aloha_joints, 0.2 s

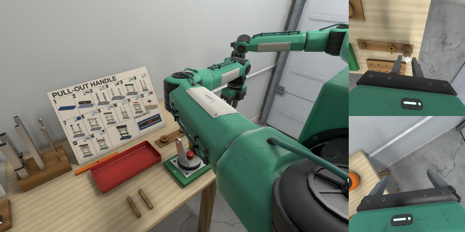R joints 88 60 -97 85 73 -68 52, 702 -483 145, 33 -14 -93, -38 -92 1, 110. L joints 82 -19 -95 62 84 -84 75, 515 -261 100, 0 0 -100, -12 -99 0, 28. Torso joints 606. Base. Camera 103 403 598, 64 -51 -58, -64 -77 -2
[1.429, -0.328, -1.662, 1.087, 1.470, -1.471, 1.308, 0.25, 1.541, 1.046, -1.689, 1.480, 1.268, -1.186, 0.909, 1.00, 0.606, 0.000, 0.000, 0.000]

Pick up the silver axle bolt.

[1.427, -0.331, -1.681, 1.080, 1.477, -1.453, 1.307, 0.25, 1.538, 1.045, -1.690, 1.480, 1.266, -1.182, 0.910, 1.00, 0.608, 0.000, 0.000, 0.000]
